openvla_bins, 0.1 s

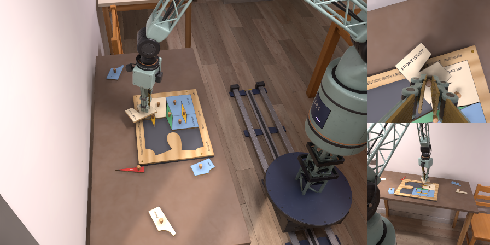R -168 -73 1471, -12 65 75, 27 -71 65, 12. Camera 1123, 0 -68 -74

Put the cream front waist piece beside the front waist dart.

141 137 120 127 142 142 10
